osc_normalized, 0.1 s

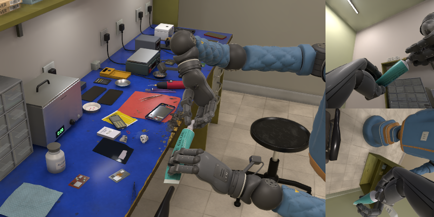R 673 -101 1104, 59 66 -46, -76 26 -60, 1, tips 16 39 123, 24 57 125, 6 57 125, -13 51 121. L 748 -24 1049, 53 -77 -36, -58 -3 -81, 8, tips 16 -33 124, 25 -60 124, 6 -56 124, -13 -53 121. Camera 1112 643 1616, -38 -79 -48, -91 41 3

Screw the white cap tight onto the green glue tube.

[-0.005, 0.004, -0.005, 0.194, 0.186, -0.111, 1.00, 0.000, 0.000, 0.000, 0.000, 0.000, 0.000, 0.000, 0.000, 0.000, 0.000, 0.000, 0.000, 0.000, 0.000, 0.000, 0.000, 0.000, 0.000, 1.00, 0.000, 0.000, 0.000, 0.000, 0.000, 0.000, 0.000, 0.000, 0.000, 0.000, 0.000, 0.000]
